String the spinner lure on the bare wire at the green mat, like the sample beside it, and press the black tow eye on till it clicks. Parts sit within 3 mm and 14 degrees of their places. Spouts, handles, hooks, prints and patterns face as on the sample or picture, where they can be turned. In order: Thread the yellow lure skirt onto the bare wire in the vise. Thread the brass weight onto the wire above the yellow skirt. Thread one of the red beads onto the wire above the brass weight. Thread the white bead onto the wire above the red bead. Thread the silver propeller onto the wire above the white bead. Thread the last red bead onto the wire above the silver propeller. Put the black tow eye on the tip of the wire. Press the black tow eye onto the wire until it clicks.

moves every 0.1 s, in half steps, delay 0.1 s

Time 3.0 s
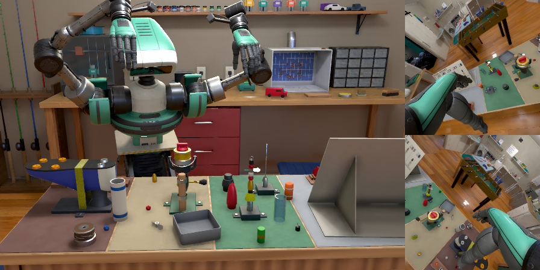C517 R445528533501600500527500404096t515488623i521606624m504606625r487607622l472604602e367524572 L536537571500600501472499596096t515512623i521394624m504394625r487393622l472396602e562546646

hold
B500503498
B501510494
B501521488
B502532482
B503541476
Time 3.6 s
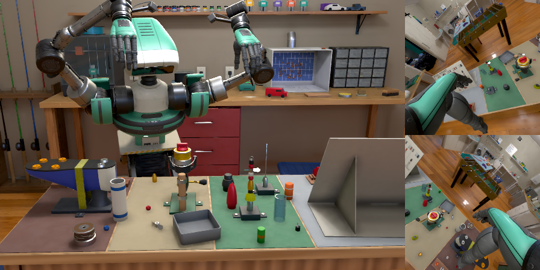C517 R446528534501600500525500403096t515488623i521606624m504606625r487607622l472604602e369524574 L538536570501600501474499597096t515512623i521394624m504394625r487393622l472396602e566546645

B504549471
B505556466
B505562463
B506565461
B506566461
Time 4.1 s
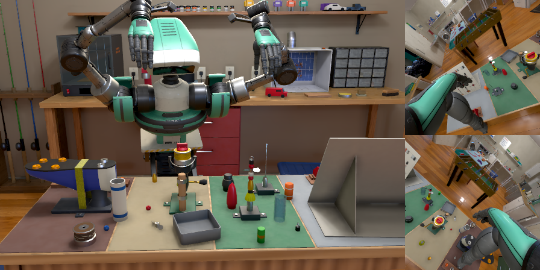C517 R459528538501600500514500401096t515488623i521606624m504606625r487607622l472604602e386524585 L555536564500600501485499599096t515512623i521394624m504394625r487393622l472396602e588546636

L502500500 B506565461
B505563463
B505559465
B504553468
B504546473
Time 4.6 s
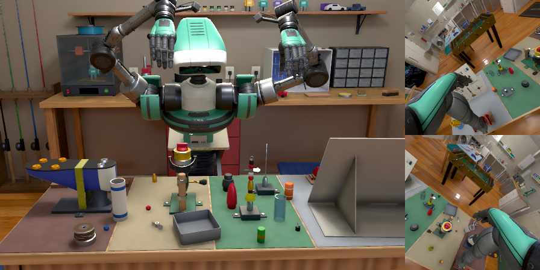C517 R476528541500600500501500400096t515488623i521606624m504606625r487607622l472604602e408524597 L573537554500600501498499600096t515512623i521394624m504394625r487393622l472396602e616546621

B502537478
B502527484
B501515490
hold
hold
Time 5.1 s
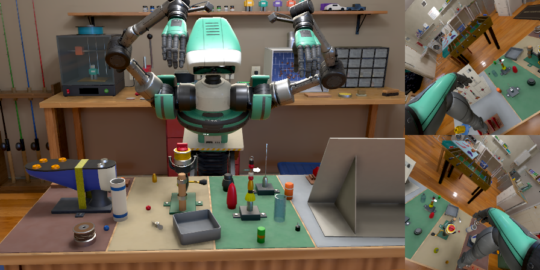C517 R483528542500600500495500400096t515488623i521606624m504606625r487607622l472604602e421524603 L581537549500600501504499600096t515512623i521394624m504394625r487393622l472396602e629546612

hold
hold
hold
hold
hold
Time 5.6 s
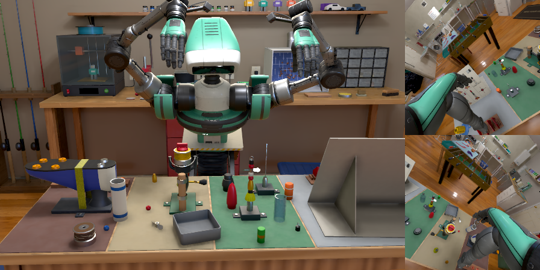C517 R482528542501600500495500400096t515488623i521606624m504606625r487607622l472604602e421524603 L581537549500600501504499600096t515512623i521394624m504394625r487393622l472396602e629546612

hold
hold
Ri498500500m500487500r500495501
Ri496500500m500461491r500472499l501485506
Ri495500500m501444468r501440477l505454502
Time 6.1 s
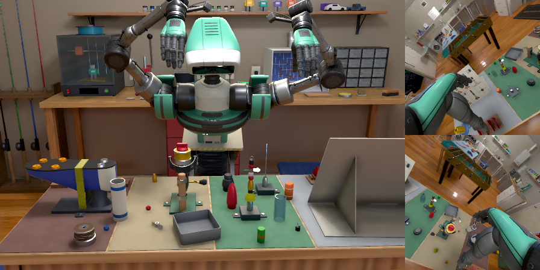C517 R482528542501600500495500400094t515488623i519606624m504589624r487597623l472601604e421524603 L580537549500600501504499600096t515512623i521394624m504394625r487393622l472396602e629546612

Rm502454454r502442452l507437477
Ri498500500m502477460r505467448l506453454
Rm501494479r502492471l504482458
hold
Rr500500498l501500496
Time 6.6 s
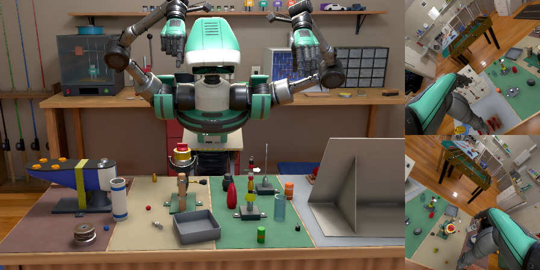C517 R482528542501600500495500400071t515488623i516605624m506544575r490540570l478538564e421524603 L580537549500600501504499600096t515512623i521394624m504394625r487393622l472396602e629546612

R500496500t500504501i500496501r500500496l501500497
R500490500500498500500t500510501i500490501
Rt500512501i500488501r500500498l500501498
R500508502500502500500t500513500i500487500
R500532504498512498500t500512500i500487500
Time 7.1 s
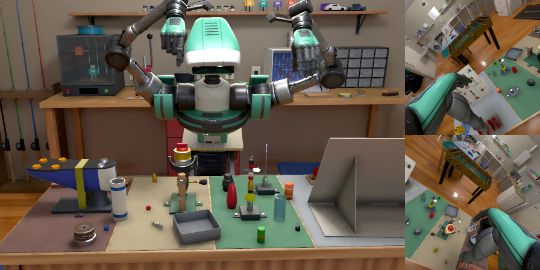C517 R482527542501600500495500400052t515501624i516592625m506543575r490540566l479539560e421524603 L580537549500600501504499600096t515512623i521394624m504394625r487393622l472396602e629546612

R496558506496524494500t500513500i500487500
R496576508492532492500t500504500i500496500
R496586508492536492500t501517499i501485499m500500498r500501498l500500499
R496588510492538492500t500502500i500497500m500500499r500501500l501500500
R496590510492540490500t499503500i499497500l500500501e480514506
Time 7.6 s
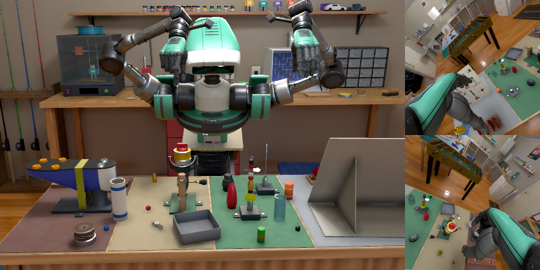C517 R482543543505600495473496404028t516517624i516575625m506543574r490540565l479539559e415528603 L580537549500600501504499600096t515512623i521394624m504394625r487393622l472396602e629546612

R496590510492540490500t499499500m500500501r500500501l500500501e486510504
R496590510492538492500
R498590510494538492500
R498590508492538490500
R498588508492538490500
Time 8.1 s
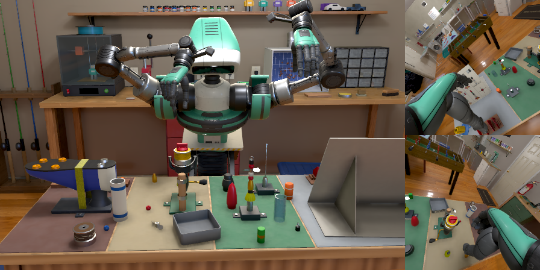C517 R481566545510598485442494419028t515517624i515576625m506543574r490541566l479539560e412532603 L580537549500600501504499600096t515512623i521394624m504394625r487393622l472396602e629546612

R498590510492538492500e512508480
R498590510494540492500e520506474
R498590510492540490500e520510470
R498588510492540490500e522514466
R498590510492538490500e526518464
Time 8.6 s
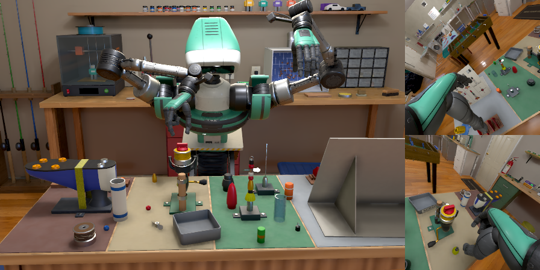C517 R481589547511596475418495443028t515517624i515576625m506543574r490541566l479539560e415534597 L580536549500600501504499600096t515512623i521394624m504394625r487393622l472396602e629546612

R498590508492538492500e530520460
R498588508492538492500e536512464
R498586510492536492500e542504469
R500584510494532492500e538510468
R500574506496524494500
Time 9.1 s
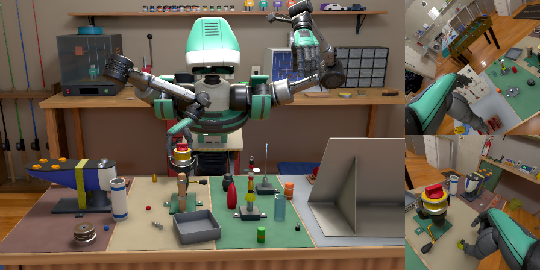C517 R480611549508593465404498472028t515517624i515576625m506543574r490541566l479539560e423538588 L580537549500600501504499600096t515512623i521394624m504394625r487393622l472396602e629546612

R500558502498514496500
R498538500
hold
R500504502
hold
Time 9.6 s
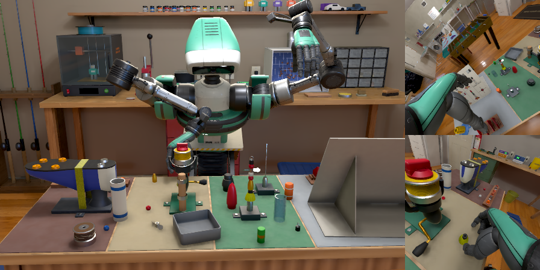C517 R480622549507593463402500481028t515517624i515576625m506543574r490541566l479539560e428542583 L580537549500600501504499600096t515512623i521394624m504394625r487393622l472396602e629546612

hold
hold
R502504490
R502508482
R502522484
R502532492
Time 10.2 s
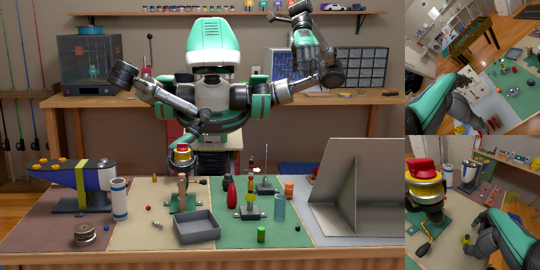C517 R480623547507593463402500480028t515517624i515576625m506543574r490541566l479539560e428543583 L580537549500600501504499600096t515512623i521394624m504394625r487393622l472396602e629546612

R502536498
R500528500
R500518502
hold
hold
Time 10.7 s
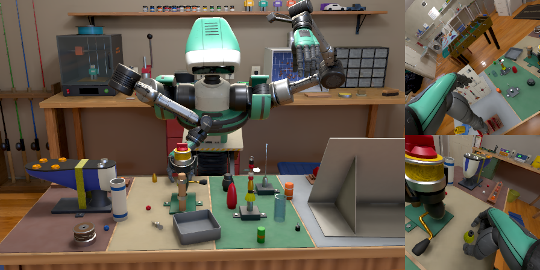C517 R480630547507593463402500480028t515517624i515576625m506543574r490541566l479539560e430547580 L580537549500600501504499600096t515512623i521394624m504394625r487393622l472396602e629546612

hold
R500500502t500499500i500501500
R500504500
R500510500
R500512500
R500510502
R500510502
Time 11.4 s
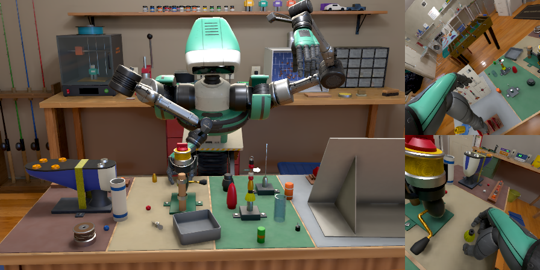C517 R480632547507593463402500480029t515516624i515577625m506543574r490541566l479539560e431547579 L580537549500600501504499600096t515512623i521394624m504394625r487393622l472396602e629546612

R500510500
R500500500
hold
hold
hold
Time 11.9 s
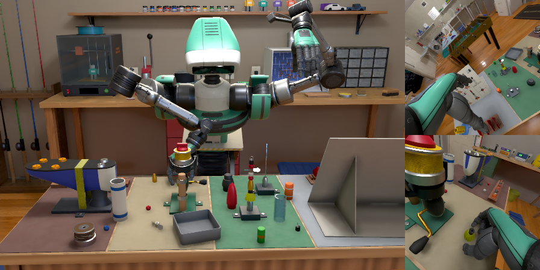C517 R481632547507593463402500480029t515516624i515577625m506543574r490541566l479539560e431548579 L580537549500600501504499600096t515512623i521394624m504394625r487393622l472396602e629546612

hold
hold
R500498500500502500500t500499501
Rt500502500i500498500
Rt500505500i500495500
hold
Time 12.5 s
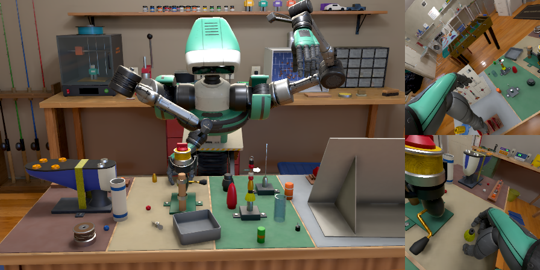C517 R481632547507593463402500481028t515517624i515576625m506543574r490541566l479539560e431548579 L580537549500600501504499600096t515512623i521394624m504394625r487393622l472396602e629546612

Rt500505500i500496500
R500498500t500504500i500496500
Rt500504500i500496500
Rt500504500i500496500
Rt500504500i500496500
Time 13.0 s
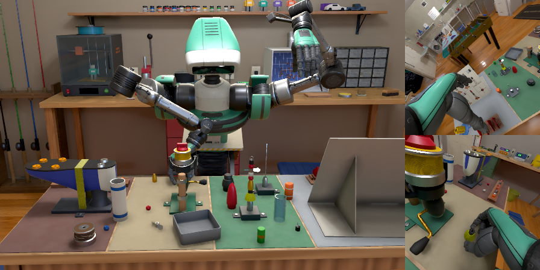C517 R481632547507593463402500481018t515524624i515570625m506543574r490541566l479539560e431548579 L580537549500600501504499600096t515512623i521394624m504394625r487393622l472396602e629546612

Rt500504500i500496500
Rt500504500i500496500
Rt500504500i500495500
Rt500504500i500495500
Rt500503499i500497499r500500499l500500499
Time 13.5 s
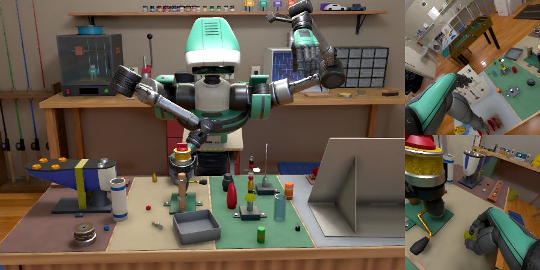C517 R481632547507593463402500481011t515528625i515566626m506543574r490541566l479539560e431548579 L580537549500600501504499600096t515512623i521394624m504394625r487393622l472396602e629546612

Rt501508498i501493498m500500497r500500497l500500498
Rt501511496i502489496l501500497
Rt501511497m500500497r500500497
Rt501512497i501489497m500500497r500500497l501501497
Rm500500497r500500497
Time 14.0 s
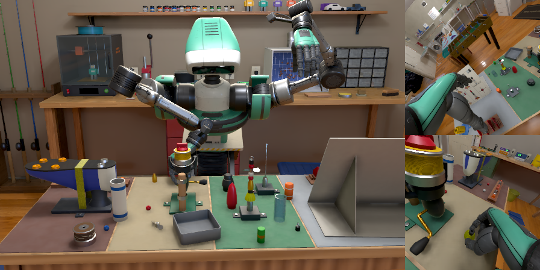C517 R481632547507593463402500481009t515529624i516564625m506544571r490540563l479539557e431548579 L580537549500600501504499600096t515512623i521394624m504394625r487393622l472396602e629546612

Rm500500497r500500497l500500498
Rt501511497m500500497r500500497l500500498
R500498500
R500494500m500500497r500501497l500501498
R500484502
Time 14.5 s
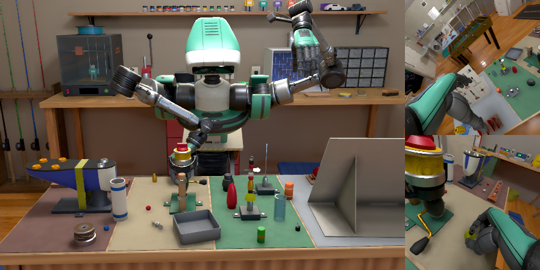C517 R481632547507593463402500481009t515530624i515565625m506544566r491541558l479540553e431548579 L580537549500600501504499600096t515512623i521394624m504394625r487393622l472396602e629546612

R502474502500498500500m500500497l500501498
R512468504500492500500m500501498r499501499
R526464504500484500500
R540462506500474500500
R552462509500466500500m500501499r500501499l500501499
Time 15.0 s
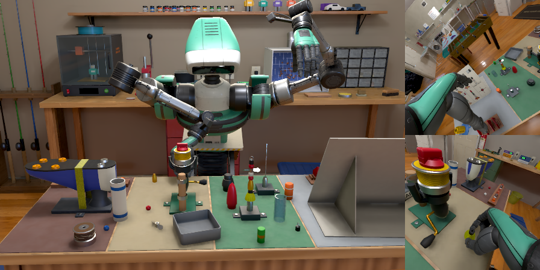C517 R484625547510593464403500474009t515530624i515565625m506545563r490542557l478541551e430545581 L580537549500600501504499600096t515512623i521394624m504394625r487393622l472396602e629546612

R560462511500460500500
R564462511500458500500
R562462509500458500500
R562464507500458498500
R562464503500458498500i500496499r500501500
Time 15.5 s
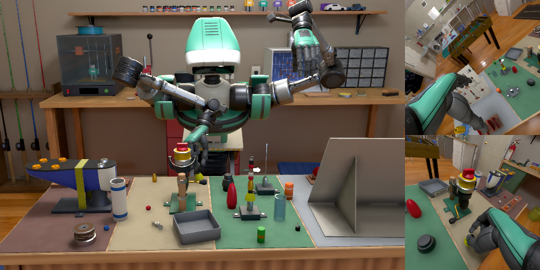C517 R500616550521593469418500443000t516539622i516555623m506545562r490543556l478542551e433540582 L580537549500600501504499600096t515512623i521394624m504394625r487393622l472396602e629546612

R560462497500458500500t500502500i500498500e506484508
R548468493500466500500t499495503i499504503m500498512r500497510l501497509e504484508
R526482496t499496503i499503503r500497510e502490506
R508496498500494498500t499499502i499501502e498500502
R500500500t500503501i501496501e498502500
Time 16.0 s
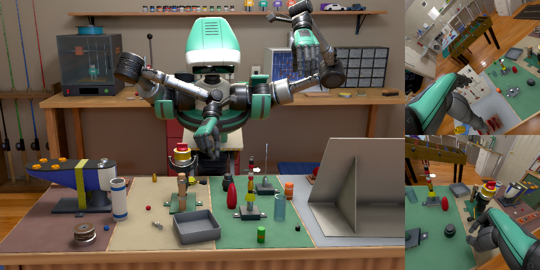C517 R511609549528593476435500424000t515536624i516558626m507543573r490540565l479539558e434536584 L581537549500600501504499600096t515512623i521394624m504394625r487393622l472396602e629546612

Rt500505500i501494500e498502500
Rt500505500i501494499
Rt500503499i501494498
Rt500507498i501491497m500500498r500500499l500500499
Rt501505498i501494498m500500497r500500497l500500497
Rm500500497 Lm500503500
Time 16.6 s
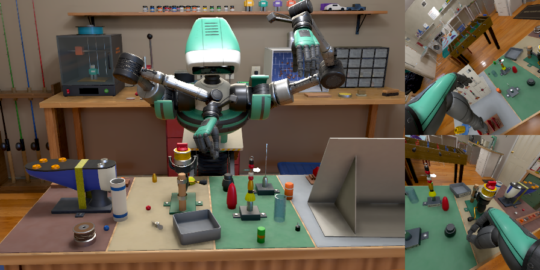C517 R511609549529593476436501423000t515541624i517552626m506543573r490540565l479539559e434537584 L580537549500600501504499600096t515512623i521394624m504394625r487393622l472396602e629546612

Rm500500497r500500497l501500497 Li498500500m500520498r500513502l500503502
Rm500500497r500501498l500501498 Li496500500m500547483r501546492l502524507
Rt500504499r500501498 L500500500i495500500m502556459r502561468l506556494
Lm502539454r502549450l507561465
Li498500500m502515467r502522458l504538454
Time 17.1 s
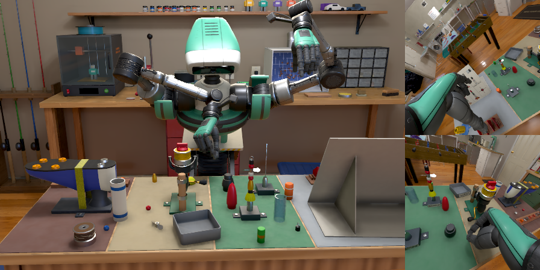C517 R511609549529593476436501423000t515540624i517552626m506544569r490541561l479540555e434537584 L580537549500600501504499600079t515512623i517394624m504441607r488439612l474424609e629546612

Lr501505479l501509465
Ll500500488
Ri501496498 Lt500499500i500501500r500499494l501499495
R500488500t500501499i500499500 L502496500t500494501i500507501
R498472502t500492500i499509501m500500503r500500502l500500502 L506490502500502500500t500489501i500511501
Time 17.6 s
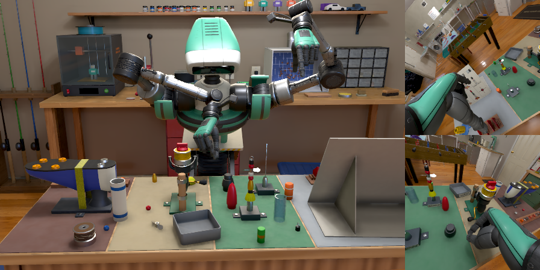C517 R511609549529593476436501423000t515540624i517552625m506543569r490541561l478540555e433537584 L580537549500600501504499600070t515511623i516396624m506456574r490460568l479462561e629546612

R484456504500494502500t500484500i498516501m500500505r500499505l501499504 L502494502500500500500t500485501i500514501
R466448508500488502500t500484500i498519500m500500505 L492506502500498500500t500487500i500514500
R438452513502480504500i499513499r500500502 L468528500500492498500t500488500i500513500
R414458517502474506500t500496500i499505499r500500501l500500501 L444546497502486496500t500487500i500513500
R398466521502468508500i500500499 L424562497504482494500t500486500i500513500
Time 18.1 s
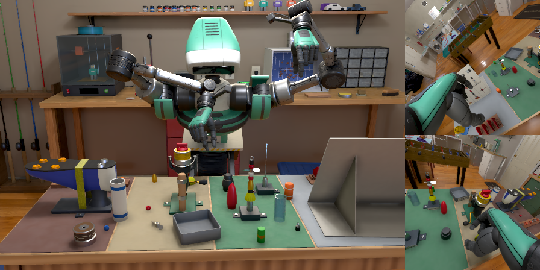C517 R503598551529593480443500417018t515524624i515571626m507543574r490540565l479539559e417536594 L578539549501600501501499600040t515492624i516417625m506456574r490460566l479461560e629546610

R392466523502466508500e371548606 L414570497504478492500t500489500i500512500
R394466523502466510500 L410574497502476492500t500491500i500505500
R396464523502466510500e399586611 L410574499502476492500t500493500i500504500e458468459
R394466521502466510500e417600609 L410574497502478494500t500497499i500507499l500500499e449466455
R392468521502466508500t500501500 L410574497504478494500t500501500i499500500e439466449
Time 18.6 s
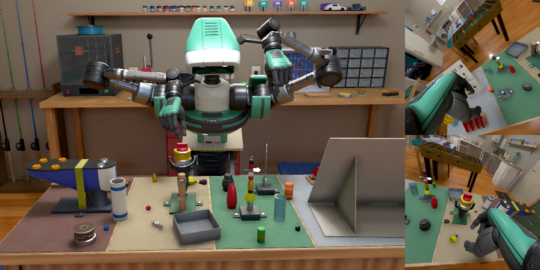C517 R479590556528595488467498406018t515523624i515570626m507543574r490540566l479539559e393549615 L559555548506600504484498599019t515477624i516429625m506456574r490460566l479461560e622542603

R392466523502466508500 L410574497504476494500t500498500i500502500e429468443
R394466525504464510500 L410574497502476492500t501483496i502515496m500500498r500500498l500500499
R394464523504464510500 L410574497502476494500t500498500i500501500m499500500r500499500l500500501
R396466523502464510500 L410574497502478494500m500500501r500500501l500500501
R400468521502466508500 L410574497504478494500m500500501r500500501e395476457
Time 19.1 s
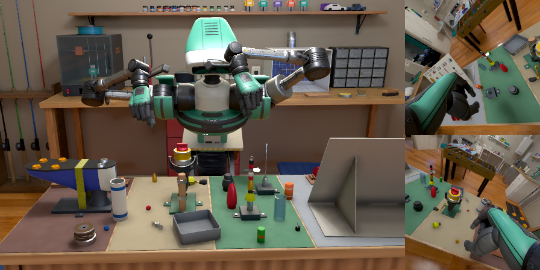C517 R452582562523597498496498400017t515524624i515570626m507543574r490540566l479539559e383571640 L536574548512599508464497593003t516467622i517441623m506456573r490460565l479461559e604534589

R406470521502470508500 L410574497504476494500e386476467
R426474517502476508500 L412572497502476494500e382490469
R448482511502482506500 L412574497502476494500e382514463
R474490504 L412574495502478494500e380526467
R490496502500496502500 L410574495502478494500
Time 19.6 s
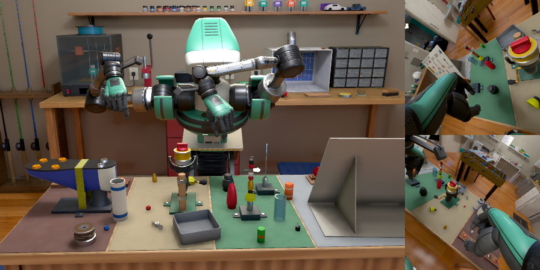C517 R431576567518598503519500402017t515524624i515570626m507543574r490540566l479539559e383578648 L514592547516598513446497584015t515474624i516433625m506456574r490460566l478461560e576532579

L410574497502478494500e384562471
L410572497502478494500e392590469
Re500498504 L420572497502480494500e406604473
L434572497502482496500e420596487
L456562499500488498500e446572495
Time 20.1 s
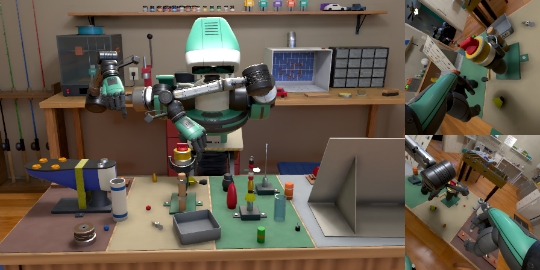C517 R430575567517598503521500402017t515524624i515570626m507543574r490540566l479539559e383578649 L492611546519596519431499572015t515475624i516433625m506456574r490460566l478461560e547549571

L478546500e474550496
L496528500
hold
hold
L500498500500500500500
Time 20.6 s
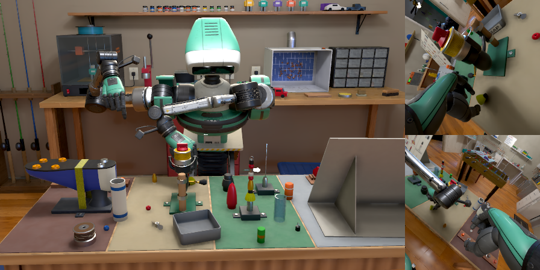C517 R430575567517598504521500402017t515524624i515570626m507543574r490540566l479539559e383578649 L486621546519596520427500568015t515475624i516433625m506456574r490460566l478461560e540561570

hold
hold
hold
L500500500i499499500
L500502496
L502504492
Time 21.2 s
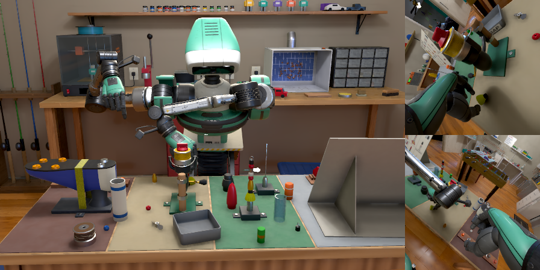C517 R430575567517598504521500402017t515524624i515570626m507543574r490540566l479539559e383578649 L486621546519596520427500568015t515475624i515433625m506456574r490460566l478461560e540560570

L502504490i500499500
L502504488
L502506490e502516496
L502508494
L502510498
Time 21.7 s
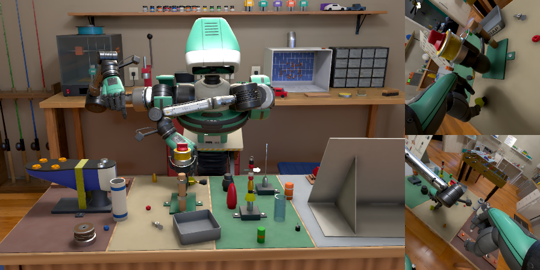C517 R430575567517598504521500402017t515524624i515570626m507543574r490540566l479539559e383578649 L486622543519596520427500568015t515475624i515432625m506456574r490460566l478461560e540562570

L500510498
L500512500
L500512500
L500512500
L500512500e500516498
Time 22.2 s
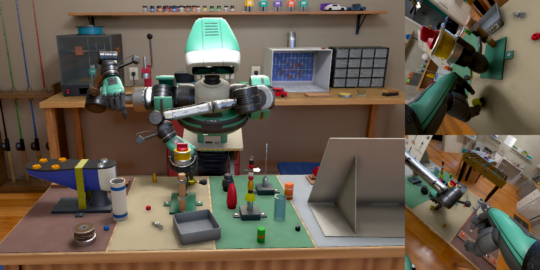C517 R430575567517598504521500402017t515524624i515570626m507543574r490540566l479539559e383578649 L486625543519596520427500568015t515475624i515432625m506456574r490460566l478461560e540564570

L500512500e502518498
L500510500
R500500500 L500512500
L500512502
L500512502
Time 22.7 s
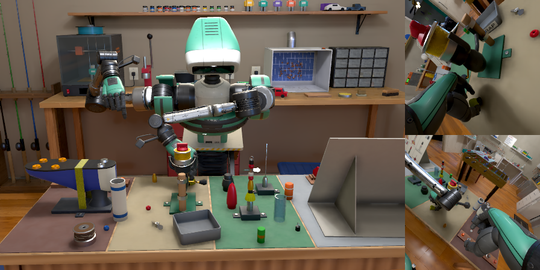C517 R430575567517598504521500402017t515524624i515570626m507543574r490540566l479539559e383578649 L486628543519596520427500568015t515475624i515432625m506456574r490460566l478461560e540567569

L500510500
L500510500
L500512500e502516498
L500512500e502518498
L502512500e502516498
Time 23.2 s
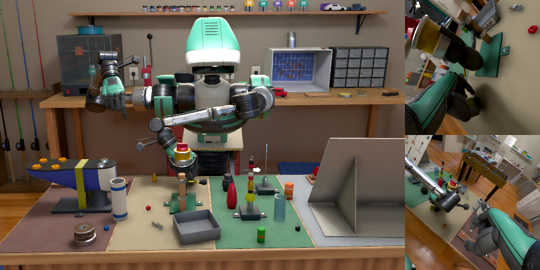C517 R430575567517598504521500402017t515524624i515570626m507543574r490540566l479539559e383578649 L486631543519596520427500568015t515475624i515432625m506456574r490460566l478461560e540570569

L502510500
L500498500
hold
hold
hold
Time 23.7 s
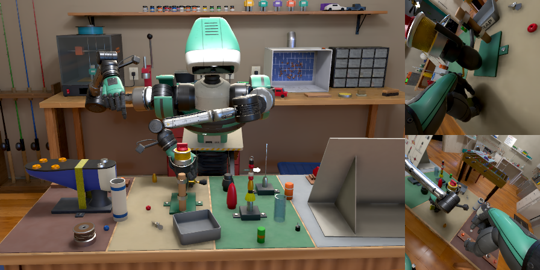C517 R430575567517598504521500402017t515524624i515570626m507543574r490540566l479539559e383578649 L486632543519596520427500568015t515475624i515432625m506456574r490460566l478461560e540571569

hold
hold
L500500502
L502500502
L504498504t500498500i500501500
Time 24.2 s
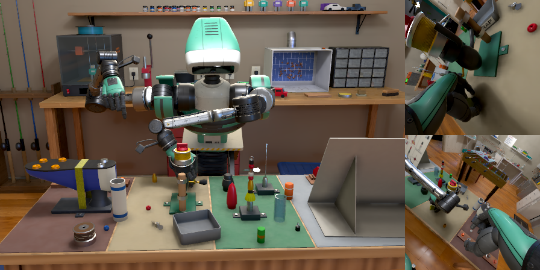C517 R430575567517598504521500402017t515524624i515570626m507543574r490540566l479539559e383578649 L486633543519596520427500568015t515475624i515432625m506456574r490460566l478461560e540571569

Lt500496500i500504500
Lt500496500
Lt500496500i500504500
Lt500496500i500504500
Li500504500
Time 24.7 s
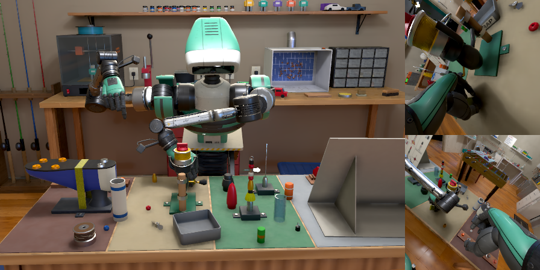C517 R430575567517598504521500402017t515524624i515570626m507543574r490540566l479539559e383578649 L487632543519596520427500568008t515469624i515437625m506457574r490460566l478461560e541571569

Lt500497500i500504500
Lt500496500i500504500
Li501504500
Lt500498500
Lt500497499i500504499l501500499
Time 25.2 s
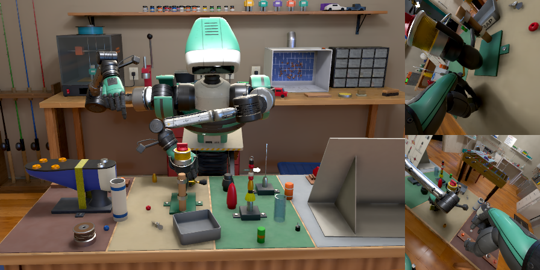C517 R430575567517598504521500402017t515524624i515570626m507543574r490540566l479539559e383578649 L487632543519596520427500568002t515466624i516441626m506457574r490460566l478461560e541571569

Lt501493497i501508497m500500497r500500497l501499498
Lt501489496i502511496l501500497
Li502510496m500500497r500500497
Lt501489497m500500497r500500497l500500497
Lm500500497r500500497
